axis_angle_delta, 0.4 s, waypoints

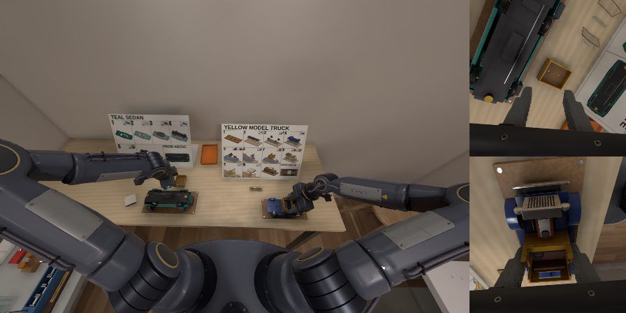R 350 -240 856, 0 38 -92, -100 0 0, 53. L 427 301 933, 31 8 -95, 86 40 32, 41. Base. Camera 47 2 1584, 63 2 -78, 3 -100 0

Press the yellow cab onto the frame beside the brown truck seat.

right position: -0.1 0.0 0.4; rotation: 0.39 0.44 -0.81 0.7; gripper: 4.3
left position: 0.0 -0.1 0.0; rotation: 0.47 -0.12 -0.87 0.2
base: 0.0 0.0 0.0
